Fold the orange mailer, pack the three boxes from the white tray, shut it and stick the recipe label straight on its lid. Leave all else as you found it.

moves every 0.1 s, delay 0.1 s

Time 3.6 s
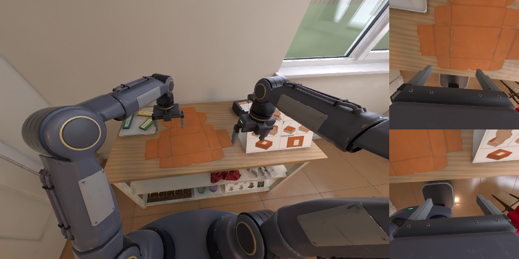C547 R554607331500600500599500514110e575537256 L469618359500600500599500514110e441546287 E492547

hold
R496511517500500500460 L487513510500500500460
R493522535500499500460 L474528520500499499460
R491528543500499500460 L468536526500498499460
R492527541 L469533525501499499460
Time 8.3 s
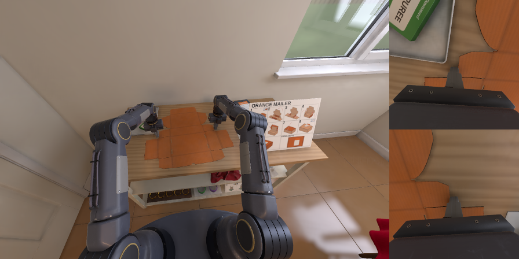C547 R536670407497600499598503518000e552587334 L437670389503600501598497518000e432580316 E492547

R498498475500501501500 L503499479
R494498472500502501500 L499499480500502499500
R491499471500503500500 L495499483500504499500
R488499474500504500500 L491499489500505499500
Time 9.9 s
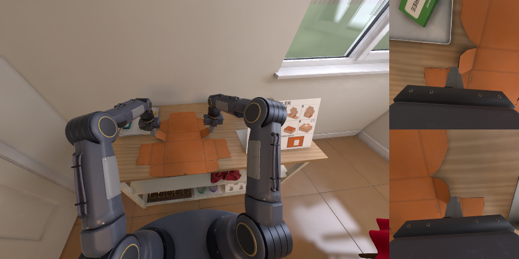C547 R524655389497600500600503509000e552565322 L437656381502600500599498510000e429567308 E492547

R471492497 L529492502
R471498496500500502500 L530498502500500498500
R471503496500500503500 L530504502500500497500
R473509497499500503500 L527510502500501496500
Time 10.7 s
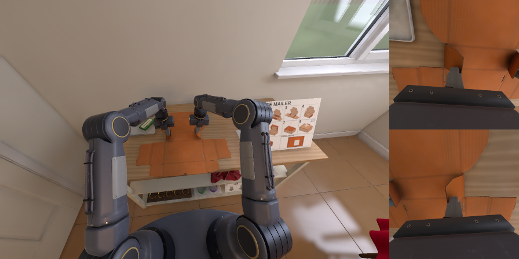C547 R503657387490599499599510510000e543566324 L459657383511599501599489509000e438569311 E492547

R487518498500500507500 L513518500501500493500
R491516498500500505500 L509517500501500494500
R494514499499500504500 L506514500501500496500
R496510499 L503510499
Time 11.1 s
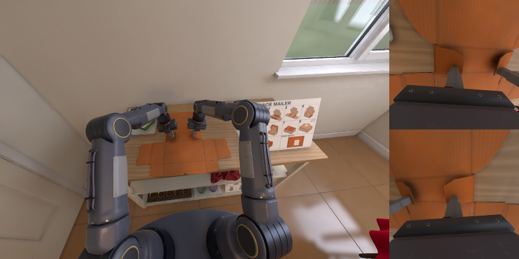C547 R498664386482598498598518509000e544570326 L464664383519598502598481509000e436572313 E492547

R499506499500500502500 L501506499500500499500
hold
L500500499
hold
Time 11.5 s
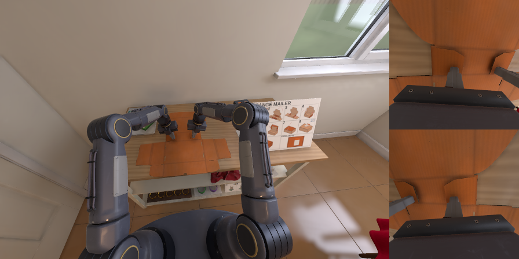C547 R497667386479598498597521509000e545572327 L465667383521598502597479509000e436574314 E492547

hold
hold
R507489500500500497500 L493489499500500503500
R515478501501500494500 L485478498500500506500
R522472501502500492500 L478472497499500508500
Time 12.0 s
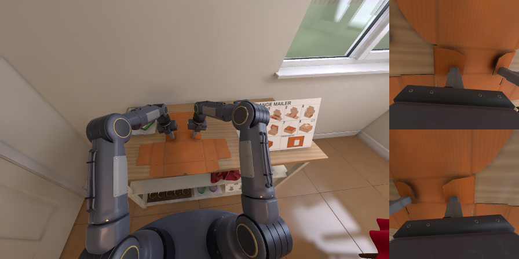C547 R499664386482598498598518509000e545571327 L463664383518598502598482509000e436573313 E492547

R528475501501500491500 L471475496499500508500
R537482503500500491500 L463482496499500508500
R544489503500500493500 L456490494499500507500
R546496497500500496500 L456495488500500504500
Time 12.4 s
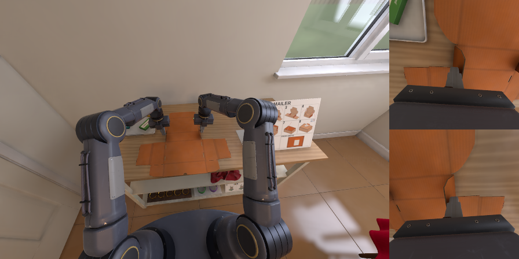C547 R513655388494600499599506510000e546565323 L449655382506600500599494509000e435567309 E492547

R545498491 L457497483
R544498487 L459499480
R543499486 L460500478
R542501483 L462501474
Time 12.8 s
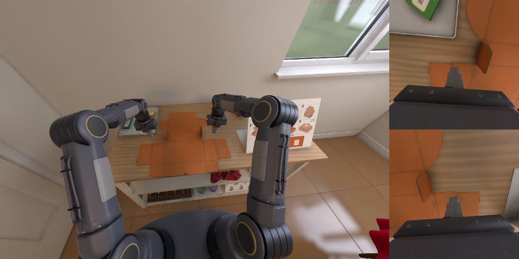C547 R532654384496600499599504510000e556561318 L431654375504600501599496509000e426563304 E492547

R539503478 L465503471
R536505475 L469505469
R532508474 L473508468
R529516474 L477516469
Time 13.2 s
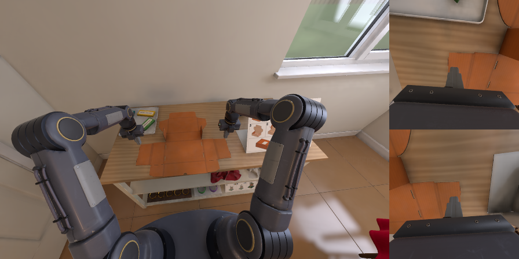C547 R549656375496600499599504510000e565556311 L416656362504600501599496509000e418558295 E492547

R523521477 L482521473
R515516485 L489516482
R506505494 L496505493
R501500498
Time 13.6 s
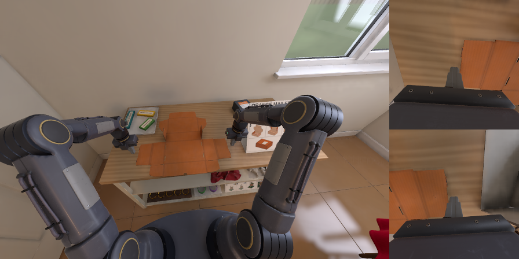C547 R557663367496600499599504510000e571555308 L410663353504600501599496509000e413556291 E492547

hold
hold
hold
R498507498 L501508498
R496515496 L501516498
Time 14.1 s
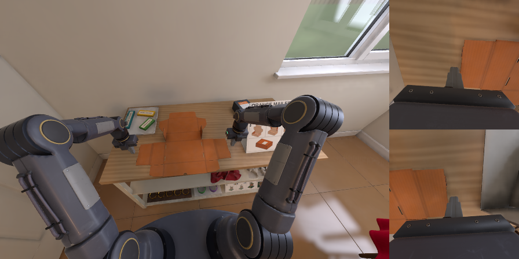C547 R557663367496600499599504510000e571555308 L410663353504600501599496509000e413556291 E492547

R496516497 L501516498
R496511498501501500500 L503511499
R494506498 L506505500
R491501498 L509500500
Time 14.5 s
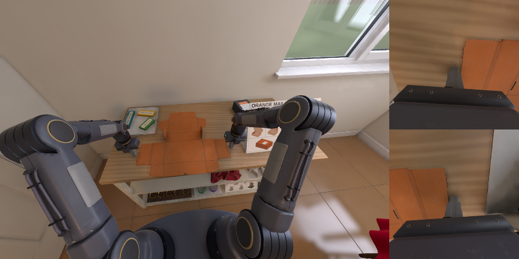C547 R555669366497600500600503509000e570557310 L410669353504600501599496509000e413559293 E492547

hold
L503499499500500500500
hold
hold
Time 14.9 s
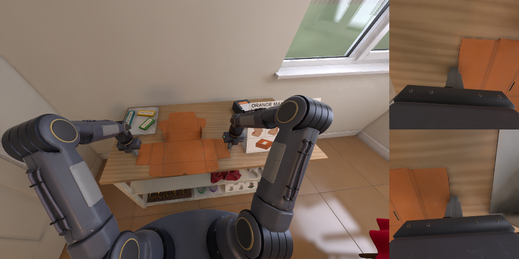C547 R554670366497600500600503509000e569556311 L412670353503600501599497510000e414559294 E492547

R497494499 L503494500
R497488499 L504489500
R495483499 L506483500
R492480499 L508480500
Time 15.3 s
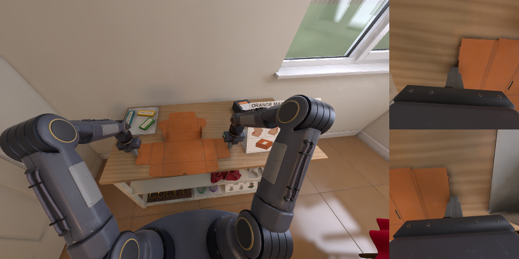C547 R554667366497600500600503509000e569555309 L412668353503600500600497510000e415558293 E492547

R488477499 L512477500
R484476498 L516477501
R479477497 L522478502
R475480497 L526480502
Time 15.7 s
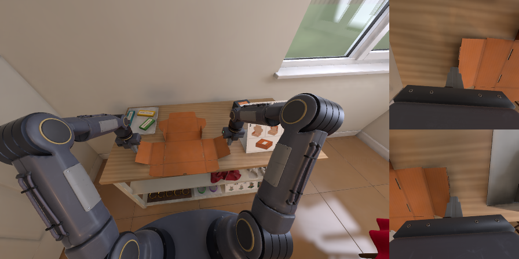C547 R550658366498600500600502509000e567552305 L415659353503600500599497510000e417554290 E492547

R472485497 L529484502
R470490497 L531489502
R469496497 L531496502
R471500497 L529500502
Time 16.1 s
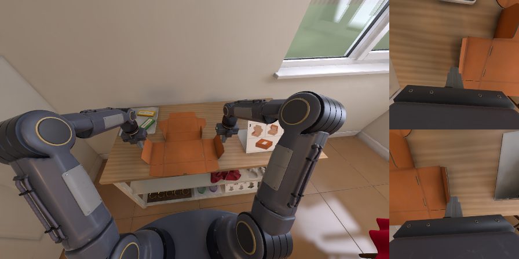C547 R540651365497600500600503509000e564549304 L426651355503600501599497510000e421551288 E492547

R481502498 L520502501
hold
R499500499
hold
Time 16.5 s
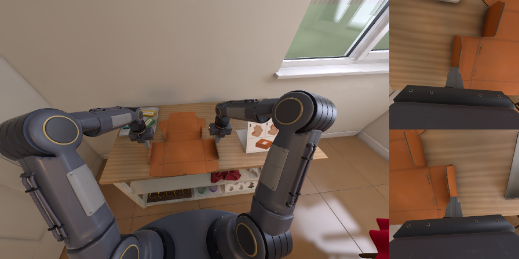C547 R532651364497600500600503509000e560549304 L434651355503600500599497510000e424550289 E492547

R501500499 L499500499
R510500500 L490500498
R521500501 L480501497
R529502502 L472502497
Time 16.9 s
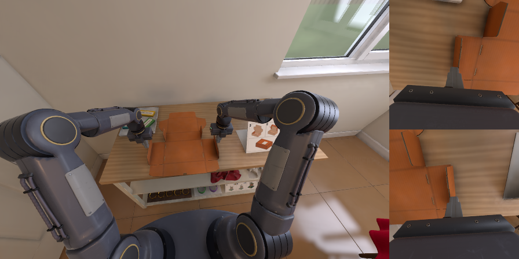C547 R535651364496600500600504509000e561549304 L431651355504600500599496509000e423550289 E492547

R532504502 L468505496
R537509503 L463509496
R538512499 L462512492
R526509479 L478509475
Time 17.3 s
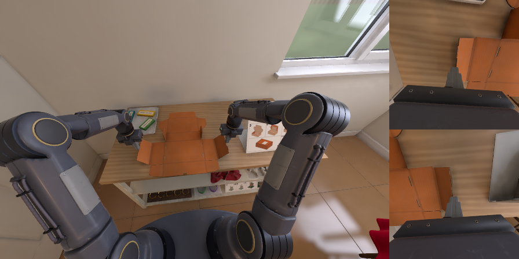C547 R549654365496600500600504509000e567550303 L417654353504600500599496509000e418552288 E492547

R513504457 L495504455
R506500447 L505500446
R502502448 L508502448
R490506459 L516506462
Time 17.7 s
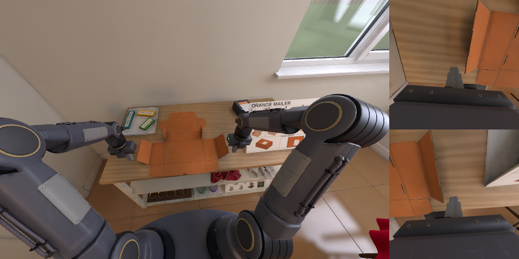C547 R555656348496600500600504509000e571545294 L415656335504600501599496509000e415547278 E492547

R478510471 L526510477
R466515484 L537515491
R461517493e487506522 L541517500
R472512497 L528512502
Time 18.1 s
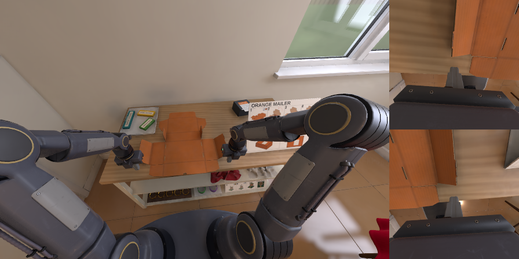C547 R544661338497600500600503509000e569543290 L427662327504600501599496509000e418544274 E492547

R489504498 L511503501
R498499499 L502499499
hold
hold
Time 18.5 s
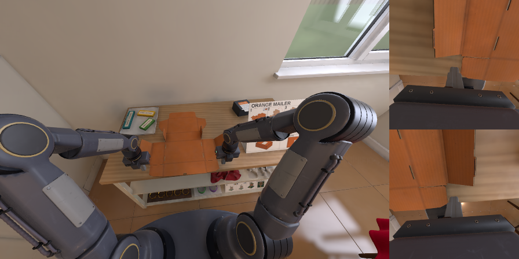C547 R539664337497600500600503509000e566544295 L432664327504600501599496509000e421545278 E492547

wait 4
R500500500
hold
hold
hold
